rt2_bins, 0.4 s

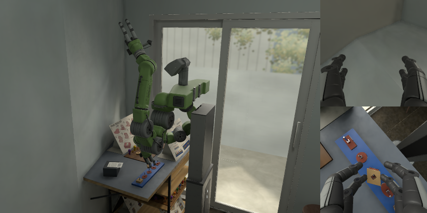R 320 -125 92, -24 -30 -92, -78 63 0, 48, tips 18 -32 147, 18 32 147, -18 23 150, -18 -23 150. L 263 287 1100, 66 -31 68, 26 -76 -60, 126, tips 18 74 147, 18 -74 147, -18 -74 147, -18 74 147. Base. Camera -486 1486 1099, 40 -87 -28, -91 -42 2

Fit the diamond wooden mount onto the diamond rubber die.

0 129 129 124 128 128 128 157 128 128 128 128 128 128 128 128 128 128 128 128 128 128 128 128 128 128 0 128 128 128 128 128 128 128 128 128 128 128 128 128 128 128
